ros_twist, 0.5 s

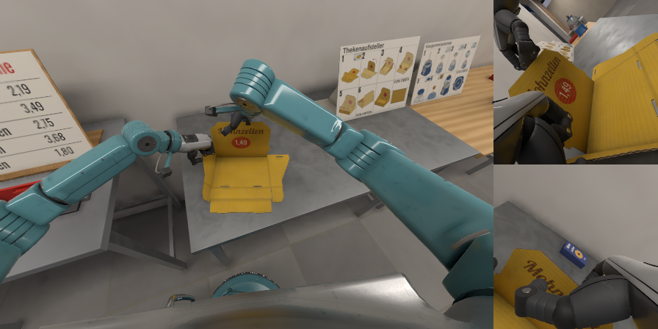R 556 -51 150, -1 0 -100, 99 -12 -1, 22, tips 70 22 91, 16 74 107, 6 43 72. L 542 80 56, 19 -14 -97, -42 89 -21, 7, tips 14 -19 106, 20 -42 64, 6 -40 64. Base. Camera 160 -8 500, 60 -7 -80, -12 -99 0

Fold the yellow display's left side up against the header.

right_twist: {linear: {x: 0.000, y: 0.000, z: 0.000}, angular: {x: 0.00, y: 0.00, z: 0.00}}
right_gripper: {position: 0.022}
right_thumb: {thumb_x: 0.000, thumb_y: 0.000, thumb_z: 0.000}
right_index: {index_x: 0.000, index_y: 0.000, index_z: 0.000}
right_middle: {middle_x: 0.000, middle_y: 0.000, middle_z: 0.000}
left_twist: {linear: {x: -0.005, y: -0.039, z: 0.005}, angular: {x: 0.00, y: 0.00, z: 0.00}}
left_gripper: {position: 0.006}
left_thumb: {thumb_x: 0.000, thumb_y: 0.000, thumb_z: 0.000}
left_index: {index_x: 0.000, index_y: 0.000, index_z: 0.000}
left_middle: {middle_x: 0.000, middle_y: 0.000, middle_z: 0.000}
cmd_vel: {linear: {x: 0.000, y: 0.000}, angular: {z: 0.000}}
